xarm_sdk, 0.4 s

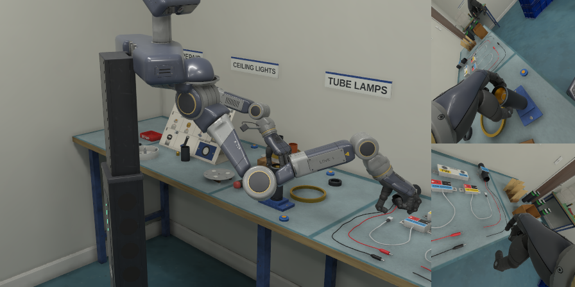R 585 -500 193, 0 1 -100, 92 -40 0, 34, tips 15 13 111, 15 81 112, 7 43 74, -10 40 66, -21 39 59. L 466 51 137, 2 0 -100, -32 95 0, 49, tips 15 -15 124, 23 -79 125, 6 -79 125, -10 -40 66, -21 -39 60. Base. Camera -345 -1639 858, 30 90 -31, 95 -32 0
right.set_servo_cartesian([584.6, -500.3, 192.8, -179.8, -0.3, 66.6])
right.set_gripper_position(304)
right.move_thumb(15.4, 12.8, 110.7)
right.move_index(14.9, 80.9, 111.6)
right.move_middle(6.6, 43.5, 74.1)
right.move_ring(-10.0, 39.7, 65.9)
right.move_little(-21.0, 39.0, 59.1)
left.set_servo_cartesian([466.5, 51.3, 137.0, -179.8, 1.4, -161.4])
left.set_gripper_position(435)
left.move_thumb(14.5, -14.7, 124.0)
left.move_index(23.4, -78.9, 125.4)
left.move_middle(6.4, -78.8, 125.1)
left.move_ring(-9.7, -40.2, 66.0)
left.move_little(-21.3, -39.2, 59.6)
base.move(0.0, 0.0, 0.0)

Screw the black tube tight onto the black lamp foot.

right.set_servo_cartesian([584.5, -499.9, 192.6, -179.8, -0.3, 66.6])
right.set_gripper_position(306)
right.move_thumb(15.3, 12.6, 110.7)
right.move_index(14.7, 81.0, 111.6)
right.move_middle(6.6, 43.5, 74.2)
right.move_ring(-10.4, 39.8, 65.3)
right.move_little(-21.4, 39.1, 58.7)
left.set_servo_cartesian([466.1, 50.2, 137.1, -179.8, 1.3, -124.3])
left.set_gripper_position(437)
left.move_thumb(14.6, -14.3, 124.1)
left.move_index(23.4, -78.7, 125.7)
left.move_middle(6.4, -78.6, 125.0)
left.move_ring(-9.7, -40.2, 66.1)
left.move_little(-21.3, -39.1, 59.5)
base.move(0.0, -0.1, 0.0)
